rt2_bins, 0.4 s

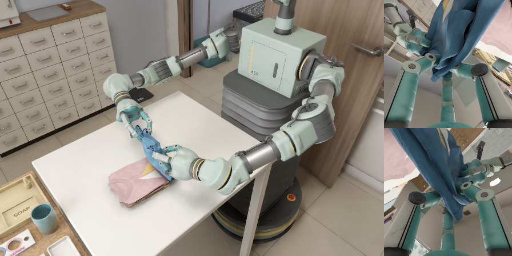R 667 -57 997, 21 93 -30, -20 34 92, 4, tips 0 -5 145, 16 7 147, -6 5 144. L 677 53 997, 16 -94 -30, 22 33 -92, 4, tips 0 5 144, 16 -5 146, -6 -5 144. Base. Camera 1021 590 1642, -51 -57 -65, -74 67 0

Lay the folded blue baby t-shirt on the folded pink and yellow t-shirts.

0 147 126 123 126 156 107 255 128 128 128 128 128 128 128 128 128 146 126 122 132 157 155 254 128 128 128 128 128 128 128 128 128 128 128 128
